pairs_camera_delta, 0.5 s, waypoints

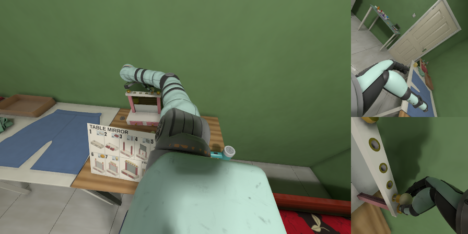R -166 -194 813, 56 61 56, 2 -69 73, 25, tips 13 19 105, 18 57 105, 4 56 105. L -421 326 154, -32 -69 65, 92 -39 4, 81, tips 13 10 103, 18 -89 104, 3 -89 105. Base. Head -80 45. Camera 722, 5 -71 -71

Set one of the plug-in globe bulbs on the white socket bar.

R: position x=+0 y=+8 z=+7 rotation rx=-0.1 ry=+0.0 rz=+0.0 grip=-15 thumb thumb_x=+1 thumb_y=+14 thumb_z=-3 index index_x=-1 index_y=-9 index_z=-3 middle middle_x=+0 middle_y=-5 middle_z=-2 | L: position x=+0 y=+0 z=+0 rotation rx=+0.0 ry=-0.1 rz=+0.1 | base forward=+0 left=+0 turn_left=+0.0 | head pan=+0.1 tilt=+0.0
